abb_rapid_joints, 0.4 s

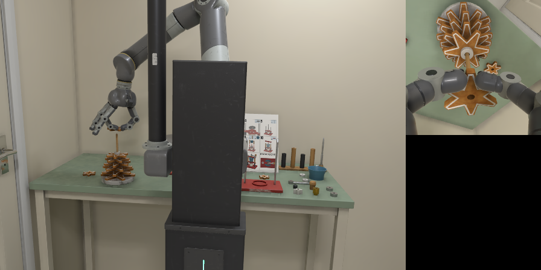R joints 1 25 68 119 -46 52 -54, 319 413 232, 6 17 -98, -57 81 10, 8, tips 0 -19 159, 30 99 175, 0 12 160, -30 99 175. Torso joints 837. Base. Camera -1032 -82 491, 98 10 -19, 11 -99 2
MoveAbsJ [1.2,25.2,67.8,119.5,-45.9,51.6,-53.7], vmax, fine, tool0;
g_MoveTo 7.7;
Set_thumb [0.0,-19.0,158.5];
Set_index [30.3,99.4,174.8];
Set_middle [0.0,12.0,160.2];
Set_ring [-30.3,99.5,174.8];
Set_torso [836.8];
Set_base [0.0,0.0,0.0];

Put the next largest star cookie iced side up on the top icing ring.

MoveAbsJ [-0.8,26.3,66.0,119.3,-47.2,51.4,-52.6], vmax, fine, tool0;
g_MoveTo 0.0;
Set_thumb [0.0,-7.9,152.1];
Set_index [30.3,99.1,175.0];
Set_middle [0.0,-4.4,150.3];
Set_ring [-30.3,99.3,174.9];
